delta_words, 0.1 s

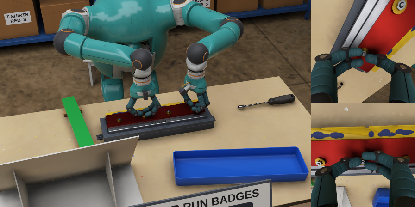R -47 959 1120, 1 100 0, 97 -1 25, 2, tips 0 -12 131, 12 6 131, -12 9 132. L 134 960 1158, 0 100 0, -70 0 72, 3, tips 0 12 130, 12 -9 132, -12 -7 131. Base. Camera 1021, 0 63 78, 100 1 0

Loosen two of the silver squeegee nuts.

R left 1 down 1 near 1 ccw 7 close 2t500510493i500495495m500492494 L left 1 down 1 away 1 ccw 8 close 3t500491493i500509494m500506495
